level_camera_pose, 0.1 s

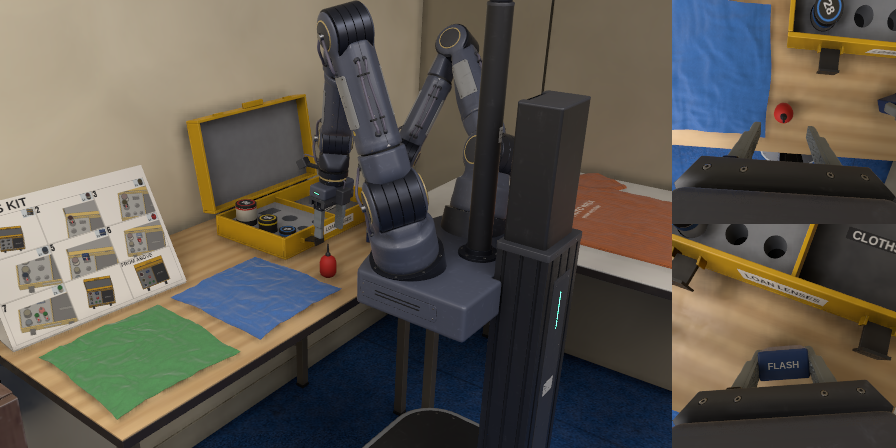R 105 735 1770, -33 94 8, 23 0 97, 58. L -14 650 1544, -7 100 5, 63 0 78, 65. Base. Camera 778, 0 38 92, 100 0 0
R526684693467594508523500597058 L496663636493600505563500578065 B500500500

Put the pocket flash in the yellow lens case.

R526680693467594508525500597055
